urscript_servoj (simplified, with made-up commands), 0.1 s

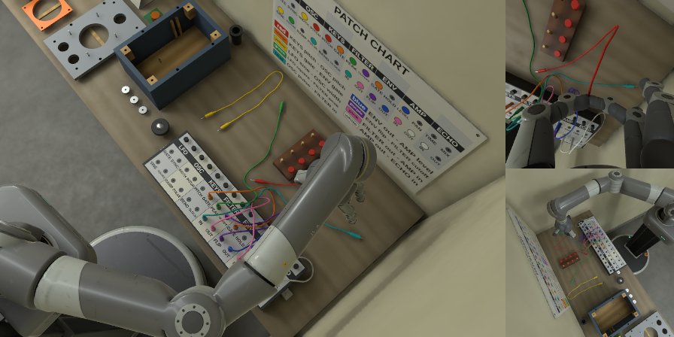R joints 70 92 97 73 129 -119 -64, 623 -354 158, 0 5 -100, 30 -95 -5, 0, tips 0 -12 159, 30 95 176, 0 6 162, -30 95 177. Torso joints 876. Base. Camera 311 -425 1184, 23 22 -95, 66 -75 -2
servoj([1.2172, 1.6068, 1.6991, 1.2775, 2.2521, -2.0722, -1.1109])
rq_move(255)
set_thumb([0.000, -0.012, 0.159])
set_index([0.030, 0.095, 0.176])
set_middle([0.000, 0.006, 0.162])
set_ring([-0.030, 0.095, 0.177])
set_torso([0.876])
set_base([0.000, 0.000, 0.0000])

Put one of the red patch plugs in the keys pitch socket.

servoj([1.2245, 1.6723, 1.7962, 1.2481, 2.1685, -2.0856, -1.4038])
set_thumb([0.000, 0.001, 0.150])
set_middle([0.000, -0.015, 0.146])
set_torso([0.875])
set_base([0.000, 0.000, -0.0003])
